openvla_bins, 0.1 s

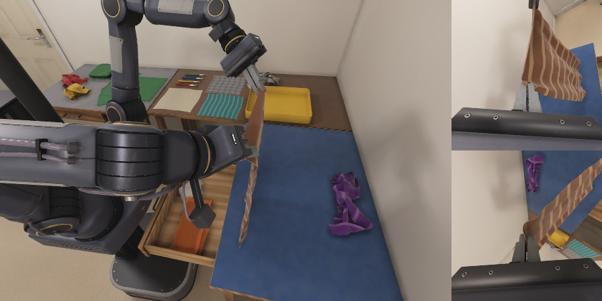R 46 5 406, 68 -2 73, -67 39 63, 2. L 87 -158 548, 46 89 -7, -67 39 63, 2. Base. Camera 1589, -5 -69 -72

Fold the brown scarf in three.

137 129 127 128 131 127 0 136 130 127 128 131 126 9 128 128 128
